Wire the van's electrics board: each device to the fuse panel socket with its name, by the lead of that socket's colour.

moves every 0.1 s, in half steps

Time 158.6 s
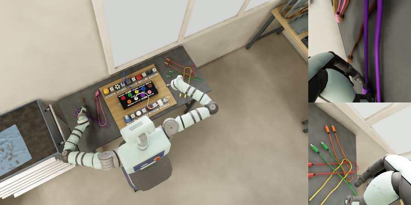C570 R584908438525597495520500598011t513523604i513555605m505537563e627861371 L381966394432568526464500407011t513477604i513445605m506464562e386908294

hold
Lt500498500i500501500
Lt500496500i500504500
hold
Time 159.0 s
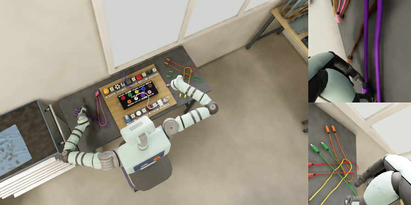C570 R584908438525597495520500598011t513523604i513555605m505537563e627861371 L381966394432568527464500407008t512475604i513446605m506464562e387908294

Lt500496500i500504500
Lt501496500i501505500
Lt501496500i501505500
Lt500496500i501506500
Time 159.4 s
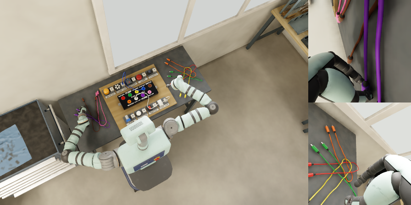C570 R584908438525597495520500598011t513523604i513556605m505537563e627861371 L381965394432568527464500407003t513472604i513448606m505464562e387908294

Lt500499500i500503499
Lt501492497i502511496m500500499
Lt502484494i504519492m500500497
Lt503478490i505523489
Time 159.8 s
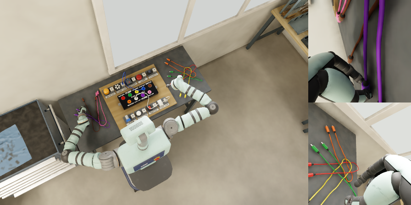C570 R584908438525597495520500598011t513523604i513556605m505537563e627861371 L381965394432568527464500407000t513470604i515450606m506464561e387908294

L501496496t502480491m500500497
L501488496t503480491i503523489m500500497
L499470499t503483493i504519492
L499460499t501489497i502513496m500500497
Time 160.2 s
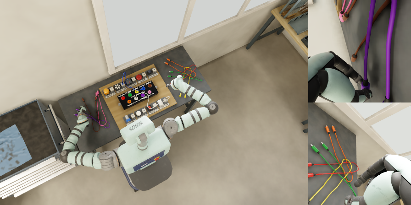C570 R583908438525597495520500598011t513523604i513556605m505537563e627861371 L381962394432568526464500407000t513470604i513450605m506463557e386906294

L501450499t501491498i502510497
L501444499t501491497m500500497
L500452497
L500466497m500500498
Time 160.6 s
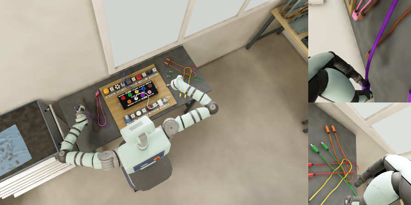C570 R584908438525597495520500598011t513523604i513556605m505537563e627861371 L381952394432568526464500407001t513471604i514450606m506463554e384900293

L501480499
hold
Lm500499499
hold
L500494497
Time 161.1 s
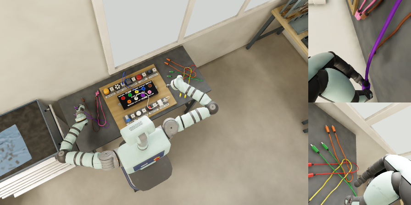C570 R584908438525597495520500598011t513523604i513555605m505537563e627861371 L381950394432568526464500407002t513471604i514450606m506462553e383899293

L500476497504500498500
L500452497511500497500e494476489
L498422496522500493500
L498396496533500490500
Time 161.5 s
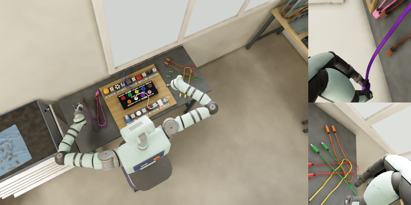C570 R584908438525597494520500598011t513523604i513556605m505537563e627861371 L381937394435567535464513408002t513471604i514450606m506462553e382894289

L498384493538500488500t502489497i501512496
L498380493538500488500t502487496i502514495
L498380493538500488500t503484494i503516493
L498380493540498488500t502482493i503518493
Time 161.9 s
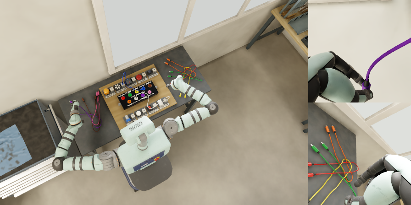C570 R584908438525597495520500598011t513523604i513555605m505537563e627861371 L381911393440561553467542415002t513471604i514451605m506462553e382888280

L498380493540498488500t502480491i503519491e501484472
L497380494539500490500t503478490i504521490e502486480
L498380493539498490500e502496489
L497382492540498488500t503479491e501504490
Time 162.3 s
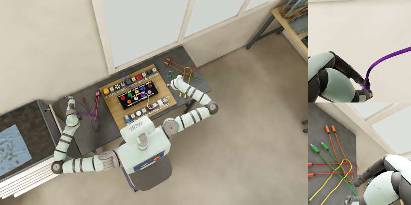C570 R584908438525597495520500598011t513523604i513556605m505537563e627861371 L381885392445548568473567431001t513470604i513451605m506462553e382884275

L497382494540498488500
L497382494539498487500
L497380494539498487500
L498380493536498490500
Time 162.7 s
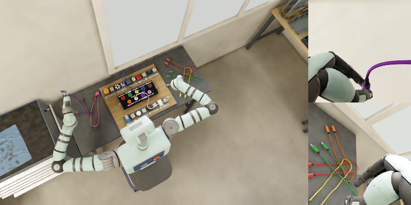C570 R584908438525597495520500598011t513523604i513555605m505537563e627861371 L380859392448532579482586453001t513470604i513451605m506462553e382886277

L498380493525498493500
L498380496514498496500e497446524
L500378494
L501378493
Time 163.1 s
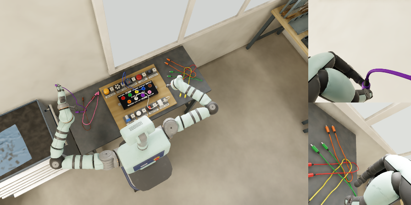C570 R584908438525597495520500598011t513523604i513555605m505537563e627861371 L380832391448527581485591460001t513470604i513451605m506462553e381876282

L500380494
L500384494
L500400494
L501416496
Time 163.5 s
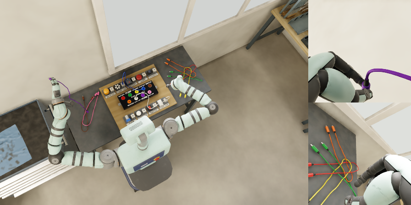C570 R584908438525597495520500598011t513523604i513556605m505537563e627861371 L380811391448527581485590460001t513470604i513451605m506462553e383863288

L501438496
L501458496
L500478494
hold
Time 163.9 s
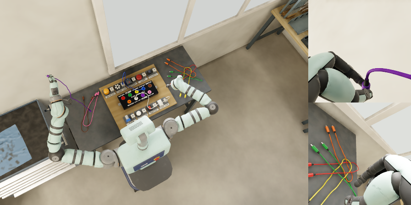C570 R584908438525597495520500598011t513523604i513555605m505537563e627861371 L380802391448527581484591461001t513470604i513451605m506462553e384858291

hold
hold
hold
hold
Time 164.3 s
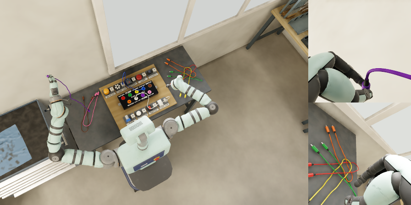C570 R584908438525597495520500598011t513523604i513555605m505537563e627861371 L380802391448526581484591461001t513470604i513451605m506462553e384858291

hold
hold
hold
hold
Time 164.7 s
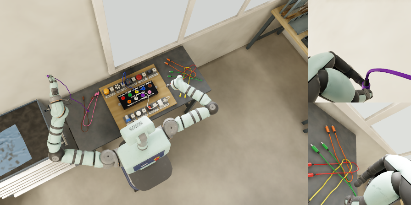C570 R584908438525597495520500598011t513523604i513555605m505537563e627861371 L380802391448526581484591461001t513470604i513451605m506462553e384859291

hold
hold
hold
hold
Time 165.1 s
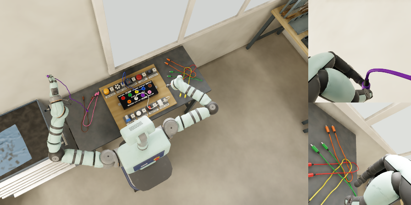C570 R584908438525597495520500598011t513523604i513555605m505537563e627861371 L380802391448526581484591461001t513470604i513451605m506462553e384859291

hold
hold
hold
hold
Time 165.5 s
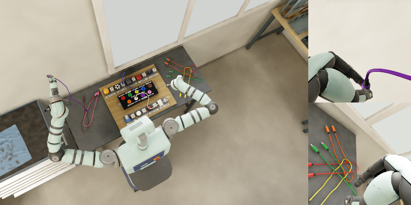C570 R584908438525597495520500598011t513523604i513555605m505537563e627861371 L380802391448526581484591461001t513470604i513451605m506462553e384859291

hold
hold
hold
hold
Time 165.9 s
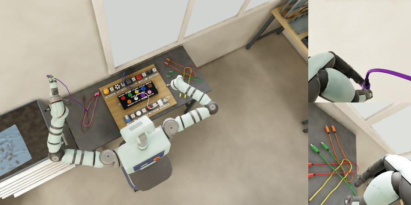C570 R584908438525597495520500598011t513523604i513555605m505537563e627861371 L380802391448526581484591461001t513470604i513451605m506462553e384859291

hold
hold
hold
hold
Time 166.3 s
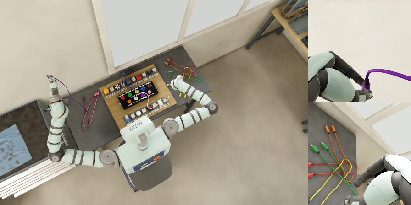C570 R584908438525597495520500598011t513523604i513555605m505537563e627861371 L380802391448526581484591461001t513470604i513451605m506462553e384859291

hold
hold
hold
hold
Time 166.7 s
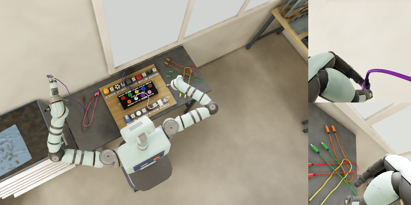C570 R584908438525597495520500598011t513523604i513555605m505537563e627861371 L380802391448526581484591461001t513470604i513451605m506462553e384859291

hold
hold
hold
hold
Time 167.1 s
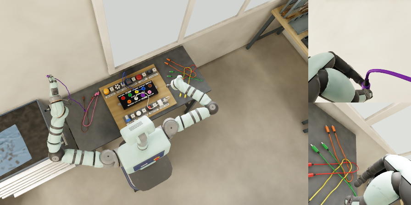C570 R584908438525597495520500598011t513523604i513556605m505537563e627861371 L380802391448526581484591461001t513470604i513451605m506462553e384859291

hold
hold
hold
hold
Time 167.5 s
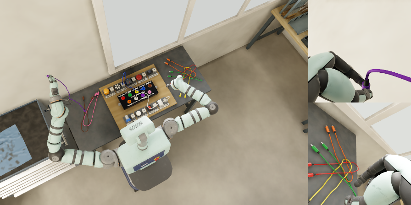C570 R584908438525597495520500598011t513523604i513556605m505537563e627861371 L380802391448526581484591461001t513470604i513451605m506462553e384859291

hold
hold
hold
hold
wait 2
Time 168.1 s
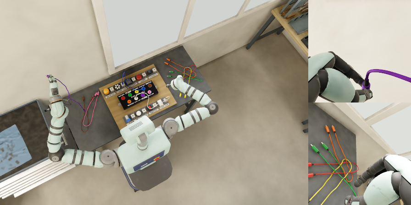C570 R584908438525597495520500598011t513523604i513556605m505537563e627861371 L380802391448526581484591461001t513470604i513451605m506462553e384859291

L517506508
L538518518
L559530530
L577538540499502499500e501518547
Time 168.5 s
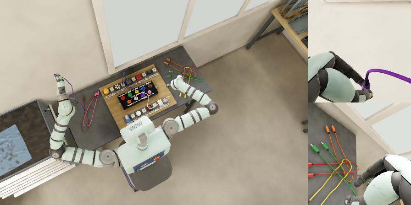C570 R584908438525597495520500598011t513523604i513556605m505537563e627861371 L389807396448527581485591461001t513470604i513451605m506462553e384861296

L583544543496510496500t502484494i503515494e505510548
L584548541490520493500t502482493i503517493
L580550537481532488500t502480492i503519492
L577554532472540483500t503478491i504521490
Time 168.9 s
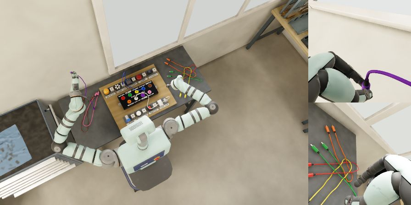C570 R584908438525597494520500598011t513523604i513556605m505537563e627861371 L408820406466539585483587454001t513470604i513451605m506462553e385863304

L575558528469544480500i504521490
L573562526471542479500
L572566522469536477500
L570572518468534476500
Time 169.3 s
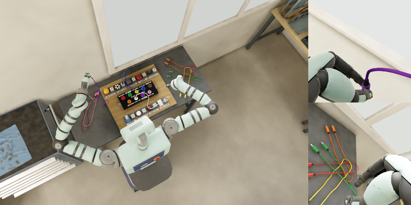C570 R584908438525597495520500598011t513523604i513555605m505537563e627861371 L426835411498561579481577439001t513470604i513451605m506462553e386863309

L570574515471530476500
L569574514471524476500
L569574514471520476500
L570574515472516474500
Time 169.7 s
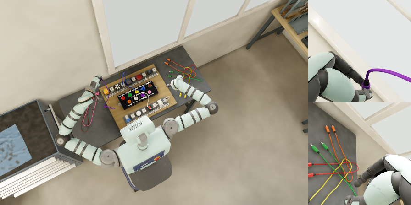C570 R584908438525597495520500598011t513523604i513556605m505537563e627861371 L442853415523575562482566427001t513470604i513451605m506462553e388866315

L570576515472512474500
L570576515473510476500t503480492i504519492
L570576515476506476500t502487495i502513495
L569578514476502476500t502490497i502509497
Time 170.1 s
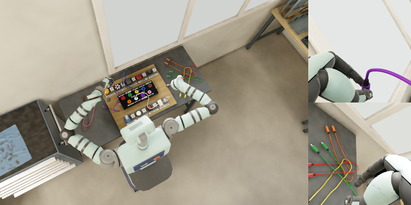C570 R584908438525597495520500598011t513523604i513556605m505537563e627861371 L459871418541580544489552416001t513470604i513451605m506462553e392873325

L570576512476498476500
L571576514476496476500
L571578514478492477500
L570578512479488478500
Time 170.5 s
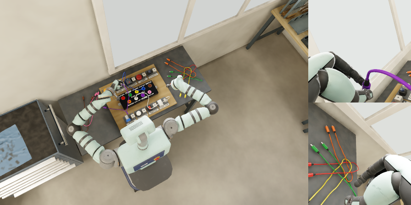C570 R584908438525597495520500598011t513523604i513555605m505537563e627861371 L475889421554578531501537407002t513471604i514450606m506462553e399883335

L570576512481486480500
L570578512481484480500
L570578512482482481500t501488496i501511496
L570578509484480482500t502486495i502513495
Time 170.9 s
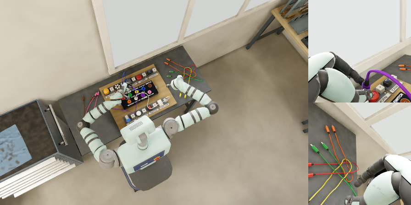C570 R584908438525597495520500598011t513523604i513556605m505537563e627861371 L491907424562574527517521404002t513471604i513450606m506462553e410896344

L570578509484476482500t502484494i502515494
L570578509482474484500t502482493i503517493e573558526
L567578510484474485500t503480492i503519492e576554520
L560578508485476487500t503478490i504521490e576554512
